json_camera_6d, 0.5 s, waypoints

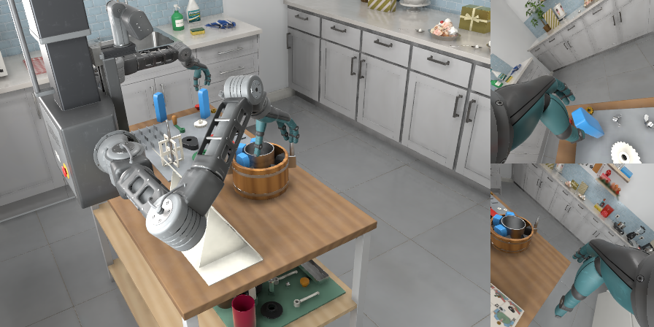R 75 -51 1331, 6 86 51, 75 -38 55, 96, tips 15 -12 123, 21 106 124, 4 106 125, -13 107 122. L -205 -371 2327, 6 86 51, -52 46 -72, 64, tips 15 -7 124, 24 -86 125, 6 -86 125, -10 -40 66. Base. Camera 1035, -6 -86 -51
{"right": {"position": [0.075, -0.051, 1.331], "rotation": [-0.663, -0.350, 0.661, 0.746, -0.375, 0.550], "gripper": 0.096, "thumb": [0.015, -0.012, 0.123], "index": [0.021, 0.106, 0.124], "middle": [0.004, 0.106, 0.125], "ring": [-0.013, 0.107, 0.122]}, "left": {"position": [-0.205, -0.371, 2.327], "rotation": [0.853, 0.221, -0.473, -0.518, 0.460, -0.721], "gripper": 0.064, "thumb": [0.015, -0.007, 0.124], "index": [0.024, -0.086, 0.125], "middle": [0.006, -0.086, 0.125], "ring": [-0.010, -0.040, 0.066]}, "base": [0.000, 0.000, 0.000]}

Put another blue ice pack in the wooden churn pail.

{"right": {"position": [0.075, -0.051, 1.331], "rotation": [-0.663, -0.351, 0.661, 0.746, -0.375, 0.550], "gripper": 0.096, "thumb": [0.015, -0.012, 0.123], "index": [0.021, 0.106, 0.124], "middle": [0.004, 0.106, 0.125], "ring": [-0.013, 0.107, 0.122]}, "left": {"position": [-0.202, -0.333, 2.350], "rotation": [0.851, 0.230, -0.473, -0.523, 0.461, -0.717], "gripper": 0.064, "thumb": [0.015, -0.007, 0.124], "index": [0.024, -0.087, 0.125], "middle": [0.006, -0.086, 0.125], "ring": [-0.010, -0.040, 0.065]}, "base": [0.000, 0.000, 0.000]}
